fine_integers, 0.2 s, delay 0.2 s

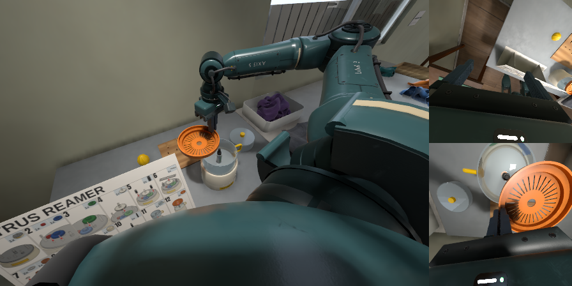R 383 -309 1032, 0 0 -100, -10 99 0, 3. L 505 314 1252, 0 0 -100, 0 -100 0, 110. Base. Head -42 48. Camera 88 -53 1384, 50 -45 -74, -67 -74 0
38331,-30928,103173,-1585,31354,72,269,50516,31360,125203,31408,18,-9,11000,0,0,0,-7339,8381

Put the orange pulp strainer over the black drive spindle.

35969,-33113,103044,-1584,31416,169,32,50515,31358,125207,31409,17,-7,11000,-4,17,2,-7333,8378
